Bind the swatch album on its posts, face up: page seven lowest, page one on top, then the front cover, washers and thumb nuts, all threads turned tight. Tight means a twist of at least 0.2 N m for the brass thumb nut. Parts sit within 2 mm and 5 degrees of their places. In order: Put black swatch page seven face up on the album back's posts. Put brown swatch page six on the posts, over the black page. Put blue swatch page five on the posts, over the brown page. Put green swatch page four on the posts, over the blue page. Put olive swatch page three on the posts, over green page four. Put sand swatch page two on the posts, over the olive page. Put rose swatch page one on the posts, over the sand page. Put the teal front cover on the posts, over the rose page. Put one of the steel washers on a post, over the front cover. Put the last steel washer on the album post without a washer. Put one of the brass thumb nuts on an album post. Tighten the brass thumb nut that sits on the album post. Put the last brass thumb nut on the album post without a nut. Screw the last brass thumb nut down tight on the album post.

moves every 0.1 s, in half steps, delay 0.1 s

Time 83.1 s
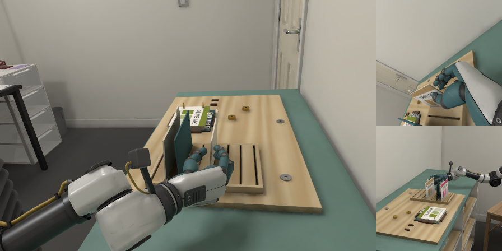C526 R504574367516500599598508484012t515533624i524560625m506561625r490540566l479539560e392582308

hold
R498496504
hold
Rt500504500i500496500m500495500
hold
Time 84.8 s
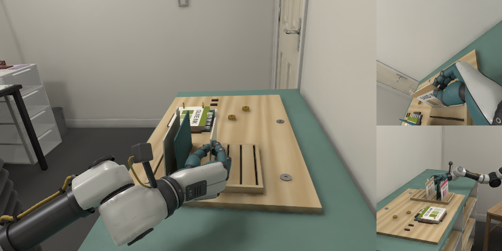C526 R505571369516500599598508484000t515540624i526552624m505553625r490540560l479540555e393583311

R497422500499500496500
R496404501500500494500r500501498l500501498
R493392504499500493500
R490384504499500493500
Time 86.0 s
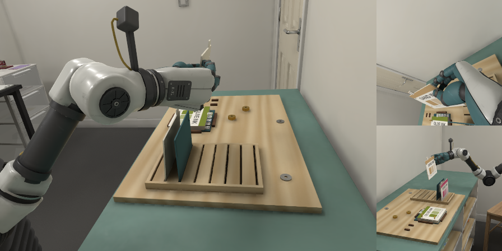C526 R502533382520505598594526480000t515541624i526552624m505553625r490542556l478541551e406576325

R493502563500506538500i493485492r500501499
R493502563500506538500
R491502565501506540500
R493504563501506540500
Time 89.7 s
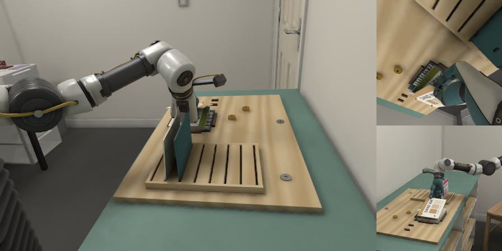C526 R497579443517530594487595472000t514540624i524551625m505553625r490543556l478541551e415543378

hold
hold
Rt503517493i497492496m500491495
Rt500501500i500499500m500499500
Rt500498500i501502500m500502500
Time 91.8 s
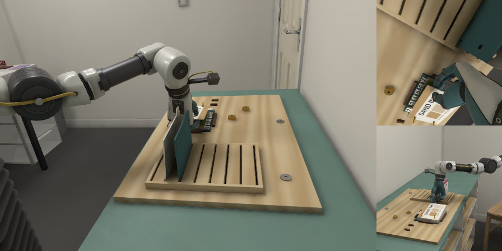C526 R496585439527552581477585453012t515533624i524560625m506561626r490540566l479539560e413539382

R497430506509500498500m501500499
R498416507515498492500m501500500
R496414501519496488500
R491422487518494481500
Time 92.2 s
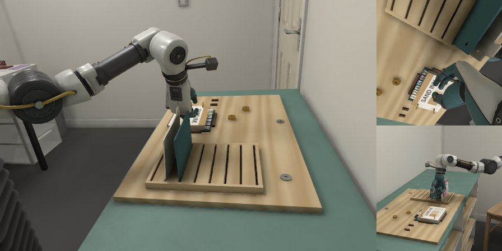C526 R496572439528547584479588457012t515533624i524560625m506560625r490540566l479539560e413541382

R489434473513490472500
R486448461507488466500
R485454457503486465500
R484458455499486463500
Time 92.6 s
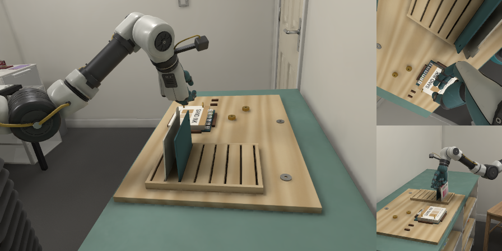C526 R494558434529534589497594465012t515533624i524560625m507561626r490540566l479539560e409551380

R485458457499486463500
R487458455499486463500
R485456454500486462500
R485458454500486462500
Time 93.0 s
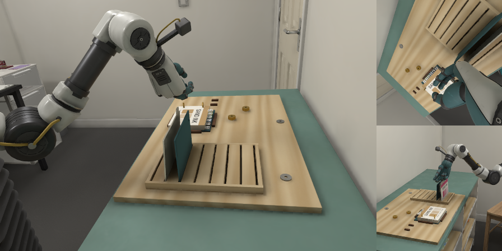C526 R491549423528526593529590466012t515533624i524560625m507561626r490540566l479539560e405562376

R485458454499486463500
R485458454499486463500
R484460455500488462500
R484468450500488462500
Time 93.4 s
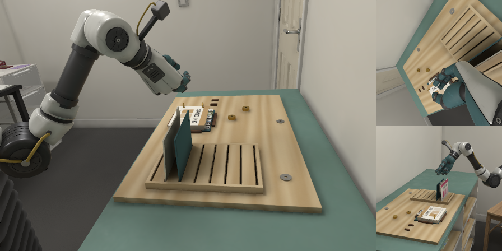C526 R489541414525520595552580470012t515533624i524560625m507561626r490540566l479539560e404567371

R483480445499490463500
R482492438499490460500
R481504434499492460500
R479510430500494462500
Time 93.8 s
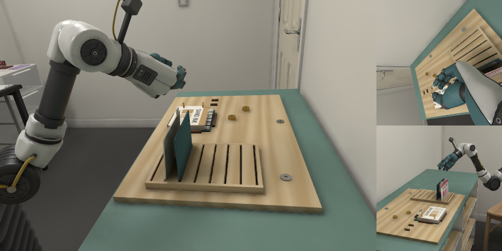C526 R486537403522513597574562474012t515533624i524560625m507561626r490540566l479539560e402576359

R478512428500494462500
R478514428499494460500
R479514430499494460500
R479514430499494460500
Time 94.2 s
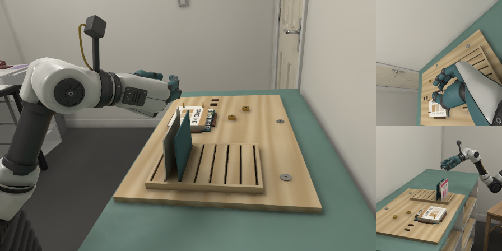C526 R482540387521508597589539478012t515533624i524560625m507561626r490540566l479539560e394586334

R479512430501494459500
R479518435502494463500
R481530444501494469500
R485550457500496476500
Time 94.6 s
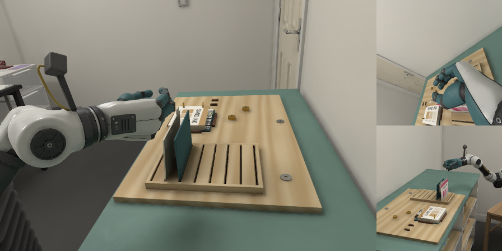C526 R478544373518503598598512482012t515533624i524560625m507561626r490540566l479539560e383585302

R490574474501498483500
R493590490
R496598498
R497586500
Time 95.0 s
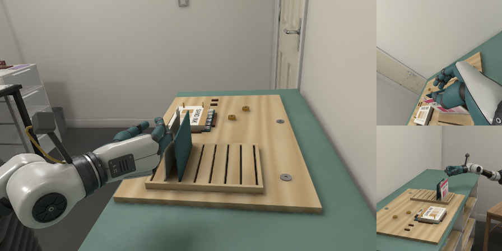C526 R476558366516501599599500484012t515533624i524560625m507561626r490540566l479539560e373583291

R497562500
R497534500
R497512503
hold
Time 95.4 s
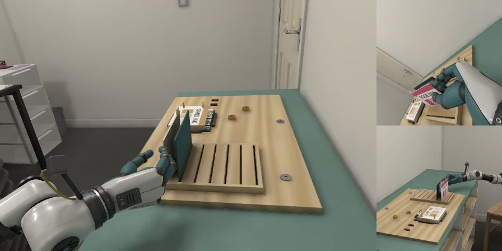C526 R476573366516500599599500484012t515533624i524560625m507561626r490540566l479539560e369586294

hold
hold
hold
R504498507501500504500
R512498516501500510500
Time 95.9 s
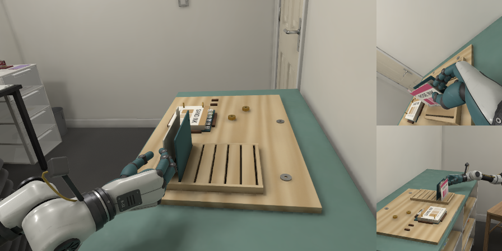C526 R476573366516500599599500484012t515533624i524560625m507561626r490540566l479539560e369586294

R514498525502500511500
R511496530502500509500
R506498527
R502496523
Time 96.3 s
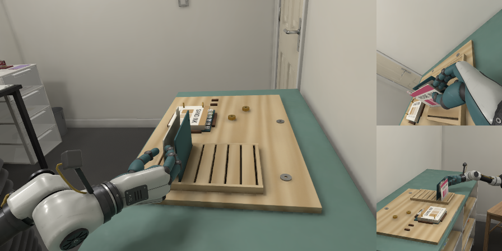C526 R479573370516500599598507484012t515533624i524560625m507561626r490540566l479539560e371589301

hold
R498496507
hold
Rt500504500i500496500m500495500
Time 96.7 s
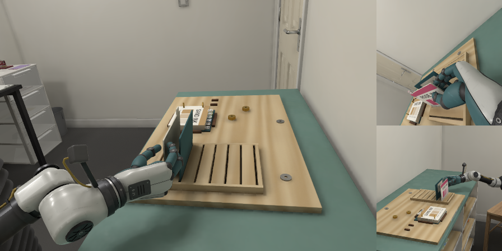C526 R479574373516500599598508484012t515533624i524560625m506560625r490540566l479539560e372591305

R499496501
Ri500496500m500495500
Rt500503500i500496500m500495500
Rt500503500i500496500m500496500
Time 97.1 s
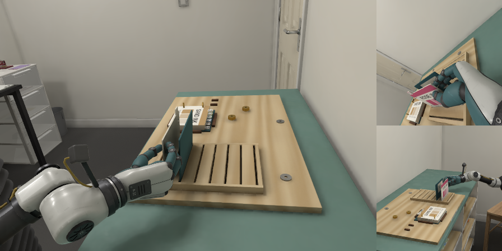C526 R479574373516500599598508484003t515537624i524556625m507554626r490540566l479539560e372591305

Rt500499500i500495500m500499499
Rt501506498i499498499m499496498
Rt502519492i498493496m499490494r500501498l500500498
Rt504531485i496488494m498485492r500500497
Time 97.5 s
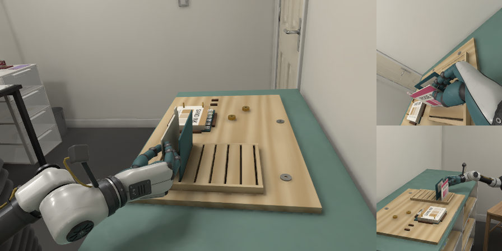C526 R479574373516500599598508484001t515537624i524552625m506553625r490540566l479539560e372591305

Rt504532484i496487494m498484491r500500497l501500497
Ri497486494m497484491r500500497
R499488501i498486493r500500497l501500498
R500478500r500500497l500500498
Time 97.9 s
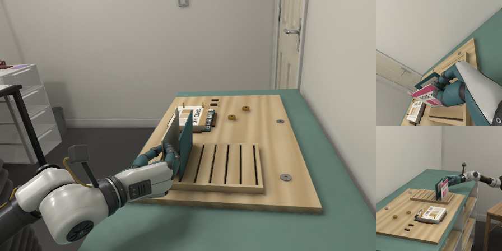C526 R479573373516500599598507484000t515540623i522552625m507552625r490540562l479539556e372591305

R499456499499500499500r500500497l500500498
R499436499
R496414501499500496500r500501498l500501498
R493398504500500494500
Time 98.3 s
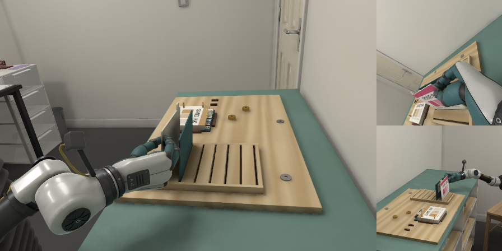C526 R480566373516500599598507484000t514540623i519552624m506551625r491540559l479540554e374590304

R491388505499500493500
R491388505499500493500t504530484i501484492r499501499l500501498
R494398511499500499500
R496414520500500506500
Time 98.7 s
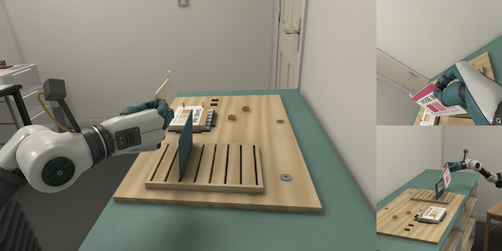C526 R479545373517501599599502483000t514540623i518553624m506551625r490541557l479541552e381586302

R503446533501502516500t503530484i503483492r500501499
R508472547502504526500
R510490556501506534500
R511498560501506537500
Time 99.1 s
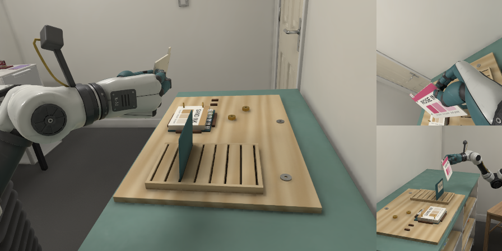C526 R479533379518502598598513482000t515540623i518553624m506550624r490542556l478541551e391585315

R514502560500506538500
R514504560500506538500
R513502559500506538500t502530485m499486492r500501500
R513504561500506538500
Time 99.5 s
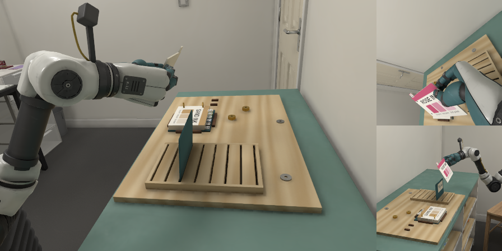C526 R483534391521507598590539478000t515540623i519553624m506550624r490542556l478541551e398583341

R514502560500506538500
R514504560501506540500
R513510561501506540500t501530484
R513518561500506538500
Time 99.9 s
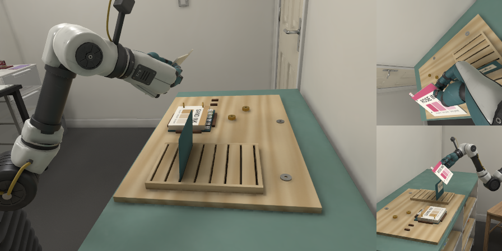C526 R486535404522513597574562475000t515540623i519553624m506550625r490543556l478541551e402575360

R514524560500506538500
R514530560501506537500
R514534560501506537500
R515534562501506540500
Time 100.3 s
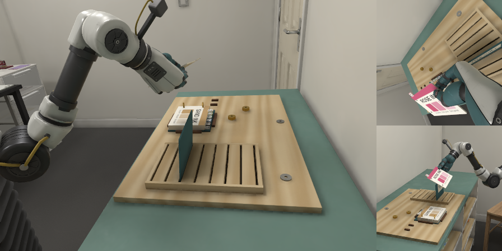C526 R490541416522518596553580473000t514540623i519553624m506551625r490543556l478541551e405566371

R515534562501506540500t500530485
R516534559500506538500
R516534559501506537500
R516534559501506537500
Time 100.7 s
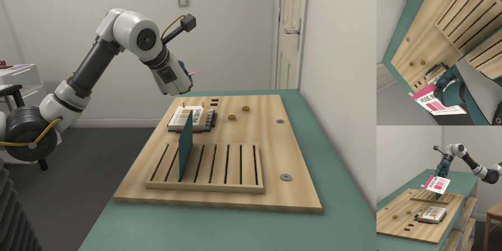C526 R493550429519524595527592471000t514540623i519553624m506551625r490543556l478541551e409557376

R513536556500506535500
R512538549501506531500
R507546534500504521500
R503554519499502514500t499530484m499485491
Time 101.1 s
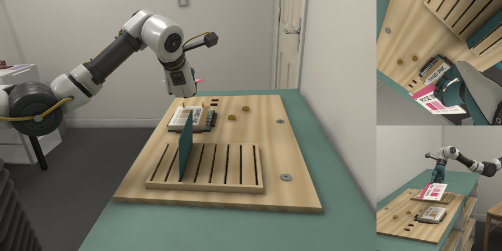C526 R497559442516528595500596472000t514540623i519552624m506551625r490543556l478541551e414542379

R500556508
R499552501
R496542498m500486492
R496526498
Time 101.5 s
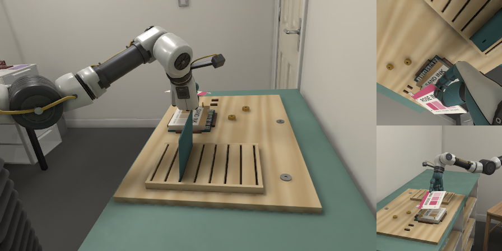C526 R498571443516529594496596471000t513540623i518553624m505551625r490543556l478541551e414543378

R496510501
Ri501484492m499485490
hold
Rt499530484i500485493m499484490
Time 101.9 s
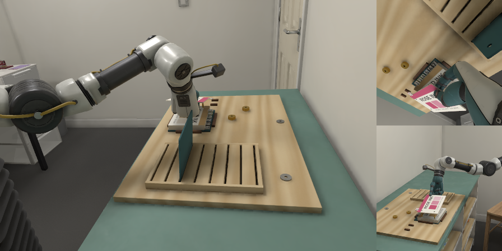C526 R498574443516529594496596471000t513540623i520552624m506551625r490543556l478541551e414544378

Ri499489495
R496502498
R494508497500500497500
R493512495
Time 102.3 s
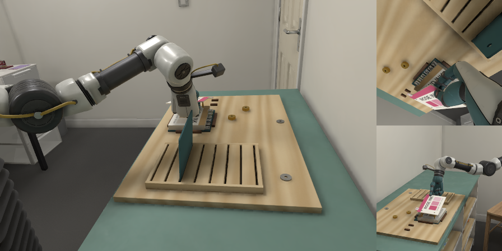C526 R498575443516529594496596471000t513540623i522552624m505552625r490543556l478541551e413545378

R494512497500500497500
R494512500499500499500
R496512501
R496512501
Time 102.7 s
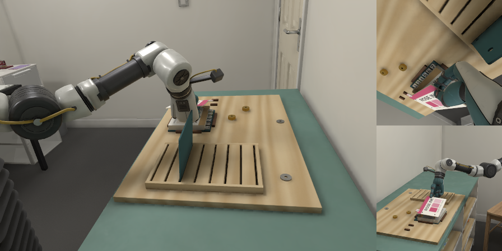C526 R497577442516529594497596471000t513540623i522552624m505552625r490543556l478541551e413547378

R496510501
R496506501
hold
R497496500
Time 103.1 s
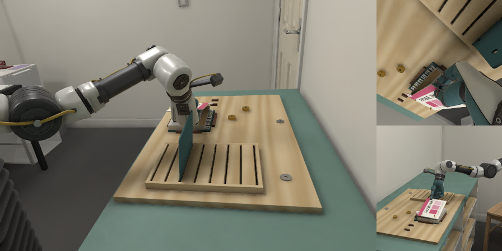C526 R497580443516530594498596470000t513540623i522552624m505552625r490543556l478541551e412548378

hold
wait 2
R497496500499500499500t499516494i500494498m500491496
Rt500499500i500499500m500499500
Rt500498500i500502500m500502500
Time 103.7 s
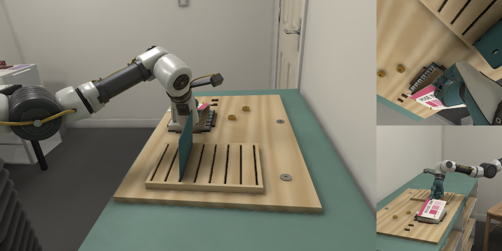C526 R497580443516530594498595470000t513540623i522552624m505552625r490543556l478541551e412548378

Rt500497500i500504500m499504500
Rt500497500i500505500m500504500
Ri499503500
Rt500499500
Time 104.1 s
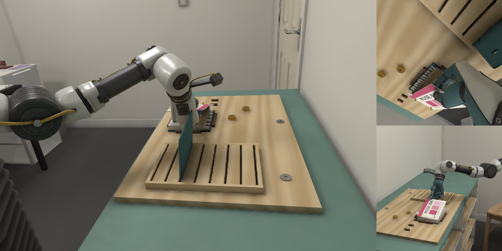C526 R497580443516530594498595470005t513536624i522556625m505556626r490543556l478541551e412548378

hold
R496498501499500501500
R496498498496500501500
R496500498490500501500
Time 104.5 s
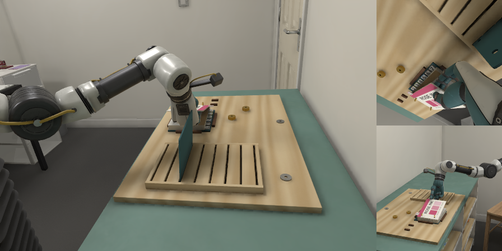C526 R497580443516530594498595470008t513535624i521557625m505557626r490543556l478541551e412548378

R496506496483500502500
R495510494479500503500
R495512491474500504500
R494506487477500505500
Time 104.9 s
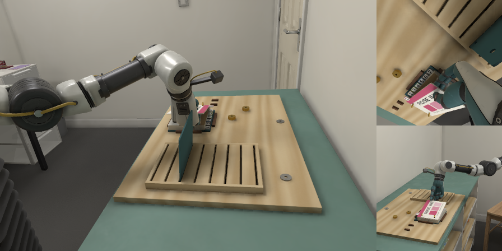C526 R497583441515542589496591458008t513535624i521557625m505557626r490543556l478541551e414540381

R492498480483502502500
R491486481
R493466490i500499500
R496444498504498499500i501500500m500503499r500499502l500499501
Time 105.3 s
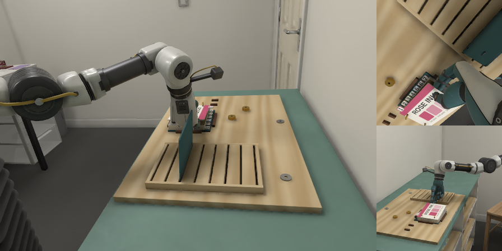C526 R496584438515551584494586449008t513535624i521557625m505557626r490543556l478541551e414539381

R498424507511498498500t501499500i502502500r500497504l500499503
R496416504517498492500m501502500r500497504l501498506
R496416493520498487500t502499501i501502501r500499506
R491430476517496480500r500500504l500500503
